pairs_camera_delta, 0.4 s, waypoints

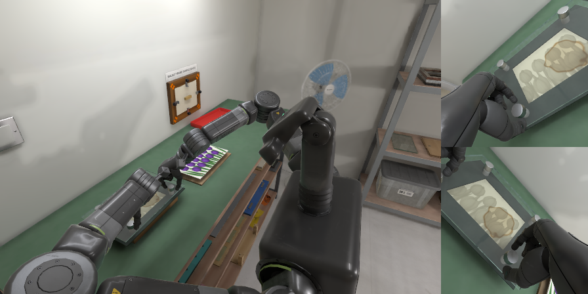R -185 147 892, -1 87 50, -97 -12 19, 18, tips 15 23 124, 15 70 126, 7 43 74, -10 39 65, -21 40 58. L -279 234 738, -1 87 49, 88 24 -41, 19, tips 15 -23 124, 15 -70 125, 7 -44 73, -10 -39 65, -21 -39 59. Base. Camera 652, 1 -87 -50

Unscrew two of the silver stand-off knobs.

R: position x=-2 y=+0 z=+0 rotation rx=-0.4 ry=+36.4 rz=+21.3 grip=+1 thumb thumb_x=+1 thumb_y=+0 thumb_z=+0 index index_x=+0 index_y=+1 index_z=+0 middle middle_x=+0 middle_y=+0 middle_z=+0 ring ring_x=+0 ring_y=+0 ring_z=+1 little little_x=+0 little_y=+0 little_z=+1 | L: position x=+0 y=+0 z=+0 rotation rx=-0.1 ry=+36.1 rz=+20.8 grip=+1 thumb thumb_x=+0 thumb_y=+1 thumb_z=+0 index index_x=+0 index_y=+0 index_z=+0 middle middle_x=+0 middle_y=+0 middle_z=+0 ring ring_x=+0 ring_y=+0 ring_z=+0 little little_x=+0 little_y=+0 little_z=+0 | base forward=-1 left=+0 turn_left=+0.0
